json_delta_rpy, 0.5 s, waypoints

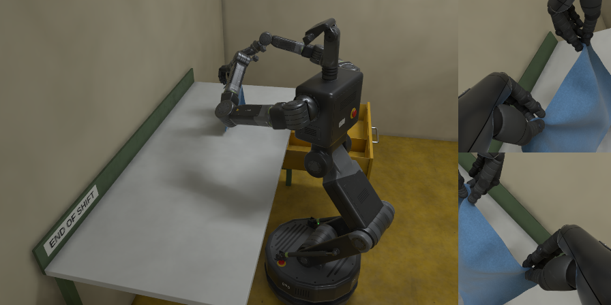R 643 -194 1083, 17 15 -97, 72 65 23, 0, tips 14 42 125, 24 53 126, 4 53 126, -13 47 122, -28 49 109. L 591 -40 1083, 22 -7 -97, -93 29 -23, 0, tips 14 -38 124, 22 -52 126, 3 -52 125, -13 -47 122, -28 -49 109. Base. Camera -687 1401 1932, 56 -62 -56, -76 -65 -5

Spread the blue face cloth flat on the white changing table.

{"right": {"position": {"x": 7.5, "y": -10.4, "z": 8.5}, "rotation": {"roll": 0.7, "pitch": -0.8, "yaw": -2.3}, "thumb": {"thumb_x": 3.4, "thumb_y": 24.4, "thumb_z": -10.1}, "index": {"index_x": -4.4, "index_y": -15.3, "index_z": -6.1}, "middle": {"middle_x": 0.4, "middle_y": -8.1, "middle_z": -3.9}, "ring": {"ring_x": 0.0, "ring_y": -0.1, "ring_z": 0.0}, "little": {"little_x": 0.1, "little_y": 0.0, "little_z": 0.0}}, "left": {"position": {"x": 24.3, "y": -3.6, "z": 8.4}, "rotation": {"roll": -0.2, "pitch": -1.0, "yaw": 1.5}, "thumb": {"thumb_x": 3.9, "thumb_y": -21.1, "thumb_z": -8.3}, "index": {"index_x": -1.6, "index_y": 13.4, "index_z": -5.6}, "middle": {"middle_x": 1.0, "middle_y": 6.2, "middle_z": -3.2}, "ring": {"ring_x": 0.0, "ring_y": -0.4, "ring_z": -0.1}, "little": {"little_x": 0.1, "little_y": 0.0, "little_z": 0.0}}, "base": {"forward": 0.0, "left": -0.1, "turn_left": 0.0}}
